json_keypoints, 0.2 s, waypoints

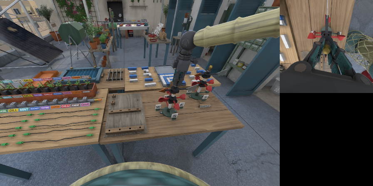R 662 -232 309, 0 0 -100, -99 14 0, 21. Base. Camera 134 -1 676, 75 0 -66, 1 -100 0
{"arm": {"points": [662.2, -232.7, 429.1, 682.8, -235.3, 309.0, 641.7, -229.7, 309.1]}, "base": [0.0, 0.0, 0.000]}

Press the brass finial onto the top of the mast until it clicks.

{"arm": {"points": [663.5, -231.3, 430.7, 695.5, -235.4, 310.7, 631.5, -226.6, 310.7]}}
